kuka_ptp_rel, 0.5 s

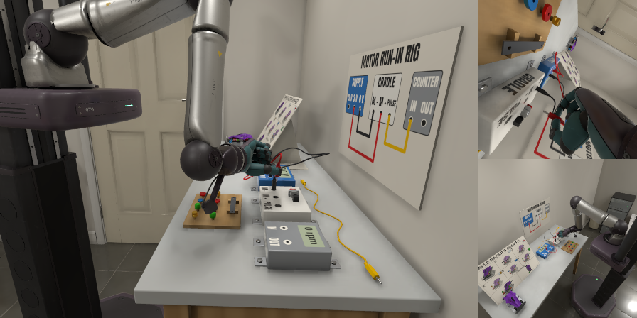R joints -15 74 -26 104 -59 -99 -68, 546 138 115, 86 47 -22, -49 87 -3, 0, tips 18 35 106, 19 54 109, 6 45 63, -10 43 56, -22 42 51. Torso joints 787. Base. Camera 628 -470 315, -29 92 -28, 95 30 1

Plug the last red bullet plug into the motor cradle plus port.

PTP_REL {A1 1.15, A2 5.00, A3 1.62, A4 -3.92, A5 1.20, A6 0.03, A7 -1.74}
